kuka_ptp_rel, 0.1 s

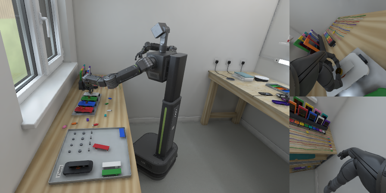R joints 102 72 -91 126 69 -75 56, 481 -267 1082, 0 -1 -100, 100 0 0, 81, tips 13 -11 103, 20 90 104, 5 89 105, -8 34 55, -18 33 50. L joints 44 56 -49 69 96 -57 -52, 561 373 845, -1 0 -100, -68 73 1, 6, tips 10 -25 91, 20 -51 93, 5 -38 60, -9 -34 54, -18 -34 48. Torso joints 736. Base. Camera -651 1342 1525, 48 -77 -42, -82 -56 8

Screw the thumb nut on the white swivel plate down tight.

R: GRIP(80.1)
L: GRIP(0.0)
L: SET_thumb({thumb_x -0.9, thumb_y -0.6, thumb_z 0.0})
L: SET_index({index_x 1.3, index_y 0.8, index_z 0.0})
